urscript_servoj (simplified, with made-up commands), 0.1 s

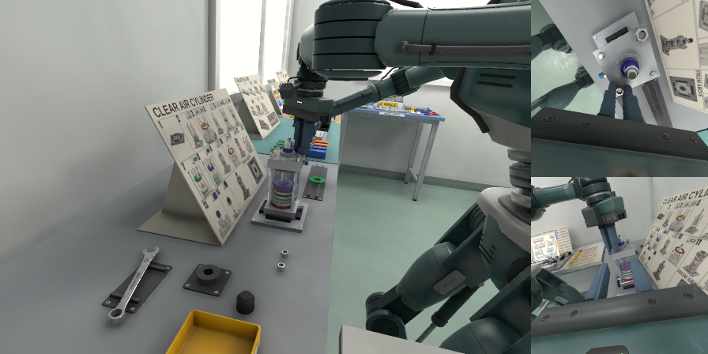R joints 39 70 -66 85 -6 70 -117, 424 -256 967, 12 99 -1, 99 -12 0, 34. L joints 86 -1 -91 81 -94 88 132, 419 -91 949, 1 1 -100, 75 -66 0, 12. Torso joints 415. Base. Camera 376 608 1143, 16 -92 -37, -98 -20 7
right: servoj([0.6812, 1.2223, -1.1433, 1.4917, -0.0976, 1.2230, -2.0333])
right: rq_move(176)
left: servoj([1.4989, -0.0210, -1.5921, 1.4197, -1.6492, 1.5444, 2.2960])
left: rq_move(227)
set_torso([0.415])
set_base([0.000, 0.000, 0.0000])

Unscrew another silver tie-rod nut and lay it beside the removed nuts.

left: servoj([1.4950, -0.0173, -1.5884, 1.4239, -1.6533, 1.5426, 2.7762])
left: rq_move(255)
set_base([0.000, 0.000, -0.0002])
